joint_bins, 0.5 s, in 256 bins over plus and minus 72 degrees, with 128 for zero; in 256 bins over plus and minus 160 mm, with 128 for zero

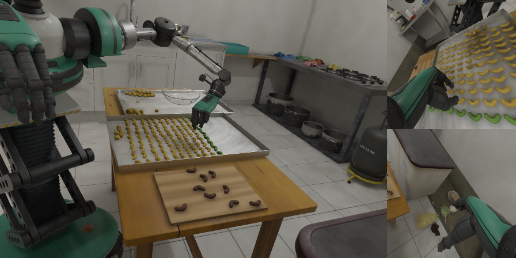R joints 96 52 -50 122 69 -105 58, 488 -167 337, 0 0 -100, 100 0 0, 96, tips 15 -12 123, 21 106 124, 4 106 125, -13 107 122, -28 104 102. L joints 48 100 -58 90 135 -79 -113, 344 488 67, -2 2 -100, 6 100 1, 11, tips 15 -29 124, 15 -66 126, 6 -44 74, -9 -40 66, -21 -39 59. Torso joints 162. Base. Camera 903 -307 490, -54 74 -41, 76 63 13

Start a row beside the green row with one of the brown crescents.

128 128 128 128 128 128 128 255 128 128 128 128 128 128 128 128 128 128 128 128 128 128 128 134 104 141 133 107 140 174 28 128 128 128 128 128 128 128 128 128 128 128 128 128 128 128 128 128 128 128
